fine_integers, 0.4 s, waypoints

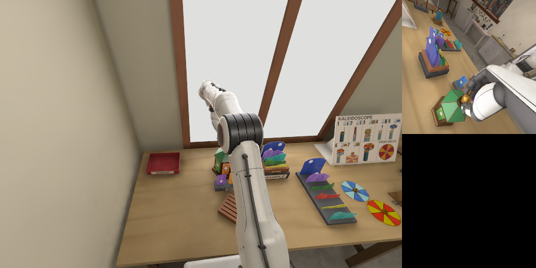R 649 -61 208, 0 1 -100, -86 -51 -1, 22, tips 21 46 176, 34 90 178, 9 88 177, -14 57 91, -30 56 82. Base. Camera 28 146 819, 76 -9 -64, -12 -99 0
64876,-6095,20802,-27215,15515,84,2170,2114,4564,17598,3381,8952,17771,864,8775,17673,-1401,5729,9097,-3004,5575,8246,0,0,0

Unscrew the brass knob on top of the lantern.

64661,-6150,20446,-31022,4396,8,576,2324,6517,16964,3179,7759,17459,869,7952,17350,-1391,5749,8469,-2904,5676,7773,-9,0,-2
